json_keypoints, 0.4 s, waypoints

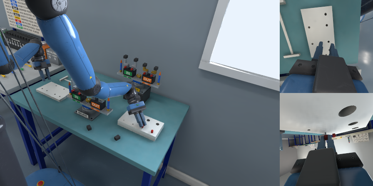R 405 -427 64, -40 -69 -60, 86 -50 -1, 11. L 400 304 103, -10 -32 -94, -96 29 0, 25. Base. Camera -327 -715 779, 77 34 -55, 46 -88 10
{"right": {"points": [453.3, -344.7, 136.9, 391.3, -419.2, 64.5, 418.4, -435.0, 64.3]}, "left": {"points": [412.2, 343.0, 215.9, 378.3, 310.8, 103.1, 421.7, 297.4, 103.0]}, "base": [0.0, 0.0, 0.000]}

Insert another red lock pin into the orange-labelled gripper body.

{"right": {"points": [453.1, -351.0, 184.3, 395.2, -418.9, 103.4, 412.2, -430.3, 103.4]}, "left": {"points": [411.7, 343.4, 215.6, 377.8, 311.1, 102.8, 421.3, 297.8, 102.7]}, "base": [-0.5, 0.7, 0.001]}
